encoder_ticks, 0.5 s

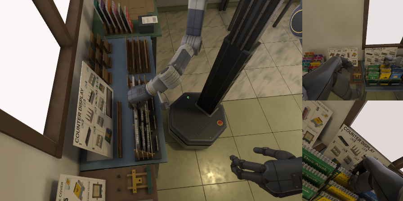R joints -38 27 16 78 -47 -79 59, 566 -106 1018, 13 -10 -99, 77 -61 17, 0, tips 16 38 124, 17 57 125, 7 44 66, -9 40 59, -20 38 55. L joints 59 68 -43 73 94 -91 -4, 531 308 1286, -13 -55 -83, -93 34 -9, 57, tips 15 -11 124, 24 -82 125, 6 -83 125, -10 -40 66, -22 -39 60. Torso joints 769. Base. Camera 768 221 1750, -33 -36 -87, -72 69 -1
1617,2355,2231,2932,1509,1151,2723,0,16,38,124,17,57,125,7,44,66,-9,40,59,-20,38,55,2719,2825,1564,2883,3113,1007,2008,57,15,-11,124,24,-82,125,6,-83,125,-10,-40,66,-22,-39,60,769,0,0,2048

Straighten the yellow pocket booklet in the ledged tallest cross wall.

1612,2355,2232,2938,1501,1137,2740,0,17,54,118,19,42,119,7,44,66,-10,40,59,-19,38,56,2719,2824,1564,2883,3113,1007,2008,57,15,-11,124,24,-82,125,6,-83,125,-10,-40,66,-21,-39,60,769,0,0,2048
